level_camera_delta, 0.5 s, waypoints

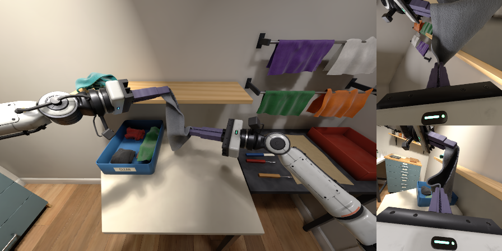R 19 305 359, -91 15 39, 37 -15 92, 3. L -80 167 405, 79 9 61, -50 67 55, 3. Base. Head 0 38. Camera 577, 0 61 79, 100 0 0

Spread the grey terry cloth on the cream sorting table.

R515497506500499489497 L498510500471487482498
